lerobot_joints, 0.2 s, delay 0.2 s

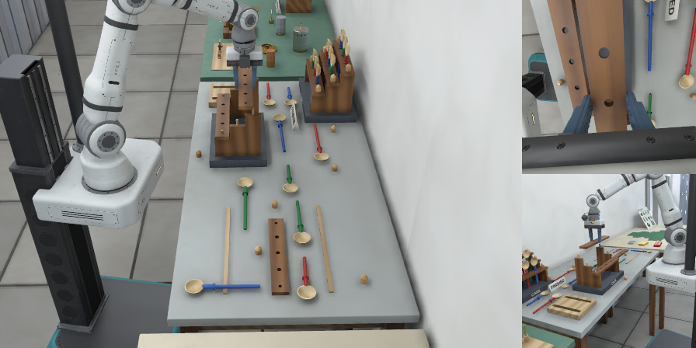R joints -43 15 103 0 61 122, 416 328 1098, 1 0 -100, 98 19 1, 44. Torso joints 517. Base. Camera 722 -1274 1969, -12 79 -60, 99 16 0
{"j1.pos": -42.9, "j2.pos": 15.1, "j3.pos": 103.4, "j4.pos": -0.5, "j5.pos": 61.4, "j6.pos": 122.1, "grip.pos": 40, "t1.pos": 517.3, "forward.pos": 0.0, "left.pos": 0.0, "turn_left.pos": 0.0}

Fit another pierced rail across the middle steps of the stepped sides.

{"j1.pos": -48.2, "j2.pos": 17.7, "j3.pos": 107.7, "j4.pos": -0.2, "j5.pos": 54.4, "j6.pos": 127.3, "grip.pos": 31, "t1.pos": 517.3, "forward.pos": 0.2, "left.pos": 0.0, "turn_left.pos": 0.0}
